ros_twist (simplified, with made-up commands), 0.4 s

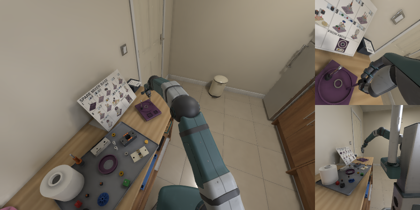R 709 407 159, 9 -4 -100, 80 60 5, 9, tips 15 34 124, 24 59 125, 6 58 125. Base. Camera 20 190 780, 69 15 -71, 21 -98 0

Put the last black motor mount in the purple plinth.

twist: {linear: {x: 0.053, y: 0.003, z: 0.012}, angular: {x: 0.00, y: 0.00, z: -0.04}}
gripper: {position: 0.000}
thumb: {thumb_x: 0.000, thumb_y: 0.000, thumb_z: 0.000}
index: {index_x: 0.000, index_y: 0.000, index_z: 0.000}
middle: {middle_x: 0.000, middle_y: 0.000, middle_z: 0.000}
cmd_vel: {linear: {x: 0.000, y: 0.000}, angular: {z: 0.000}}
